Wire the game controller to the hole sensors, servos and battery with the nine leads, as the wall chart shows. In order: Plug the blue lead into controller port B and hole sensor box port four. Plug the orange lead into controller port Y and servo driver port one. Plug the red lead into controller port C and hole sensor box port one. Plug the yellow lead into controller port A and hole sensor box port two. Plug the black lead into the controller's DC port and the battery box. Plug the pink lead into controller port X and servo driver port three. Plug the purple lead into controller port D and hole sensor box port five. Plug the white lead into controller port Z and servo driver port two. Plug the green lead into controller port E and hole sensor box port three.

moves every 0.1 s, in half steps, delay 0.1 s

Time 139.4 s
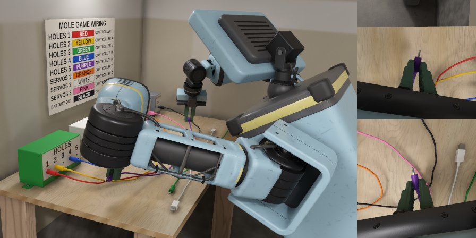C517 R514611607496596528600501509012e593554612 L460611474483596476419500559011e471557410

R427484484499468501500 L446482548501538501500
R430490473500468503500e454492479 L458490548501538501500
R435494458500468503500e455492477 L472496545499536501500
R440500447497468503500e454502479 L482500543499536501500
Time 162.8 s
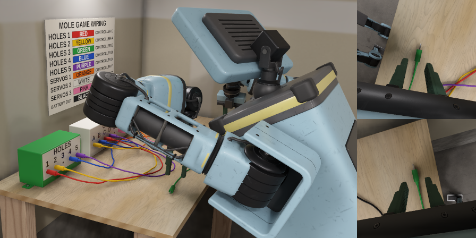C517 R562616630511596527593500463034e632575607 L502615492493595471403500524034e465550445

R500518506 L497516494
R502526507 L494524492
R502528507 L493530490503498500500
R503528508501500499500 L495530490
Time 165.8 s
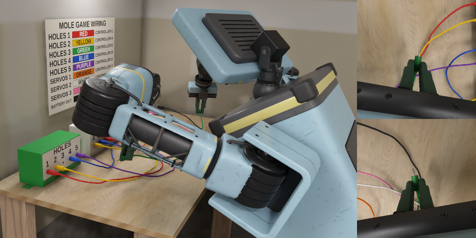C517 R526608626497596529599499512012e605564612 L465607498481596479428501569012e462552434

R424504434500466500500e440482493 L463504501500536500500
R423504433499466501500e440482490 L463504501500536500500
R424502434499466501500e439488489 L465504502500536500500
R424504434500466500500e436492486 L465504502500536500500
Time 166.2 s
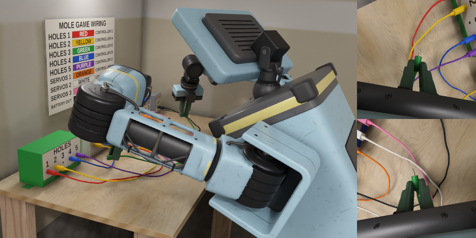C517 R509608612490596527593499537012e591560610 L457608498476596485449501586012e461554431

R423504436500466500500e436494484 L465504502500536500500
R424504434499466501500e436496481 L466504501500536500500
R424502434499466501500e434496477 L465502502501534501500
R424504434500468500500e433498472 L465502502500534500500
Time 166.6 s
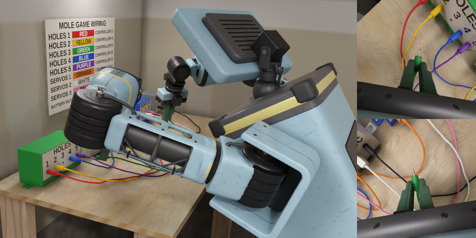C517 R492609597483596523580500560012e576559607 L449609498473596492475501597012e460556427

R424504434500468500500e433502469 L465504502500536500500
R424504434500466503500e435500467 L466504501500536500500
R426506433500466503500 L466504501500536500500
R427506437500466500500 L465504502500536500500
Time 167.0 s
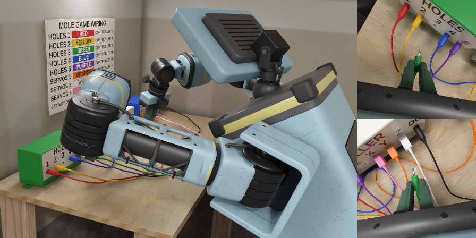C517 R476610582477596518562500578012e561559600 L441610499472596500502501600012e459558423

R433510448500468500500 L466510504500534500500
R442516462500470500500 L469516507500530500500
R463518481500478500500 L476516508500524500500
R479514496499486501500 L485514508500516500500
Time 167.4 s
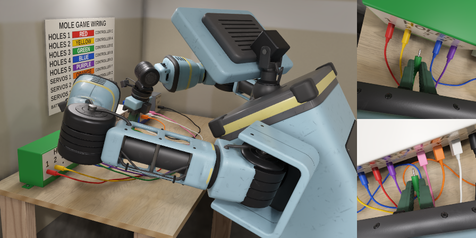C517 R461612571474596512541500591012e548561591 L434612499474596507527500596012e458561420

R490508502500492503500
L499502501
hold
hold
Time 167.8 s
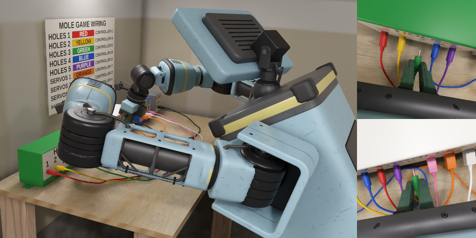C517 R458615570472596510534500594012e547563590 L432614500474596509534500594012e458563420

hold
hold
L501498499
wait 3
R497504500499500499500 L494506500500502497500
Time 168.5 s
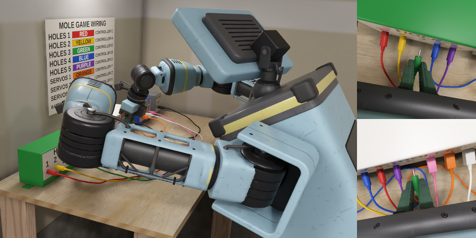C517 R458614570472596510535500594012e547563590 L432614500474596509534500594012e458563420

R494508503 L487512502498502496500
R490510505 L483516503498502493500
R487510507 L482516505500502494500
R486508506 L483510506500502497500
